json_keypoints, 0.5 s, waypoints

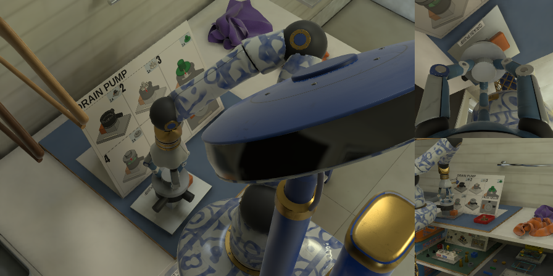R 353 -12 129, 1 0 -100, -87 -48 0, 38, tips 0 -28 145, 24 13 146, -23 13 145. Base. Camera -218 530 1355, 38 -46 -80, -75 -66 2
{"arm": {"points": [352.2, -11.8, 249.5, 378.7, 1.9, 129.6, 327.6, -26.5, 129.3], "thumb": [0.0, -27.7, 145.4], "index": [23.7, 13.4, 145.7], "middle": [-23.3, 13.3, 145.4]}, "base": [0.0, 0.0, 0.000]}

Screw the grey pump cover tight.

{"arm": {"points": [352.9, -11.2, 249.5, 373.9, -19.7, 129.6, 332.5, -4.9, 129.4], "thumb": [0.0, -6.9, 136.1], "index": [-3.3, -1.8, 130.6], "middle": [2.0, -1.5, 131.3]}, "base": [0.1, -0.1, -0.001]}
